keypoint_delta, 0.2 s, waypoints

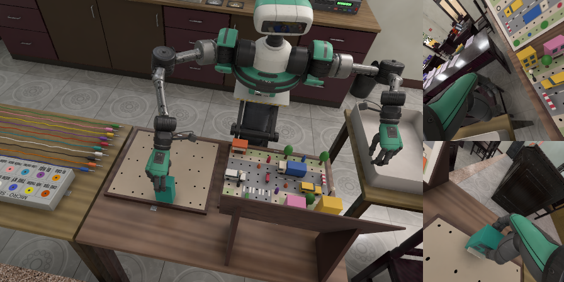R -128 859 584, 0 100 -1, -18 -1 -98, 38, tips 15 21 124, 23 74 125, 6 74 125, -10 40 63, -21 39 57. L 643 766 658, 0 100 0, 1 0 100, 25, tips 15 -27 124, 24 -67 125, 7 -67 125, -10 -40 66, -22 -39 60. Base. Camera 1790, 4 73 68, 100 -5 0

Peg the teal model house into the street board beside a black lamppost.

R520470500502500485498500515t501521495i499488498m500489497r500500495l500501497 L500499501500501504500501495t500500500i500500500m500500500r500500500l500500500 B500500500
